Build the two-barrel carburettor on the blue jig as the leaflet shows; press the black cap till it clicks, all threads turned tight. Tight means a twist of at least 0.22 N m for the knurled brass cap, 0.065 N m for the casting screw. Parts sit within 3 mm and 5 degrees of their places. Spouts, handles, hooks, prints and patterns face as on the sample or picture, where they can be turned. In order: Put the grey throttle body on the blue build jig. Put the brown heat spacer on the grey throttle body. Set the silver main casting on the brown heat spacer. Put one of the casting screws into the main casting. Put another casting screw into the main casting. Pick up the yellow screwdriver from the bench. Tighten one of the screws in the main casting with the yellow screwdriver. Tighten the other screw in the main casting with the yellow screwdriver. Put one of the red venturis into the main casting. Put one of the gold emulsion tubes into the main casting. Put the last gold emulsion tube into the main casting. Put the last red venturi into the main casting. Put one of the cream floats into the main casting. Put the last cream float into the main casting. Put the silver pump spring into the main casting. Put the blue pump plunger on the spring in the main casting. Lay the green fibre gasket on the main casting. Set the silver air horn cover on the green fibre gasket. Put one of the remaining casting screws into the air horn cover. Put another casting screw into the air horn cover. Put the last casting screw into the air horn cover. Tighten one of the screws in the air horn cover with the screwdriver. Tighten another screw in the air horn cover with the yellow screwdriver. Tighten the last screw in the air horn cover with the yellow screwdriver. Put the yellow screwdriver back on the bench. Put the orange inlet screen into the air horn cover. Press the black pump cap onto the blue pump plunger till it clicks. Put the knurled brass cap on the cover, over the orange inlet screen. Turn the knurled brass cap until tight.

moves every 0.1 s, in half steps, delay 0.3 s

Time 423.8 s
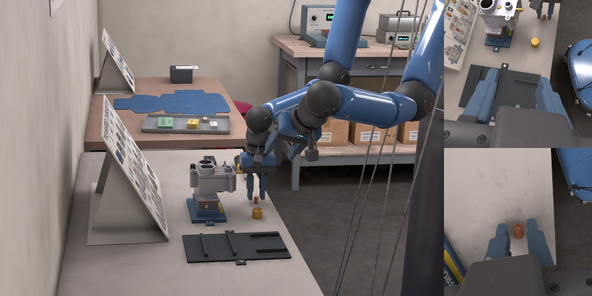C517 R530677718500600500599500514021e589599769 L539619646469571563595526518050e619590658

R500498500500500500497
hold
R500500500500500500497
R500500500
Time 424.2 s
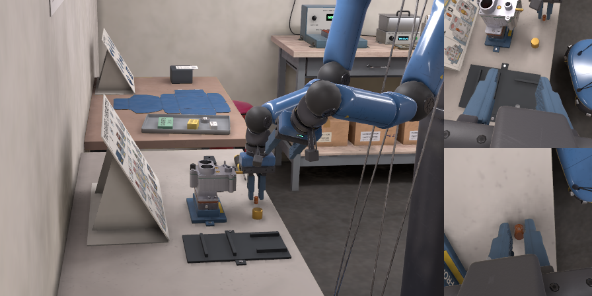C517 R530677719500600500599500514016e589599769 L539619646469571563595526518050e619590658

R500500500500500500497
hold
hold
hold
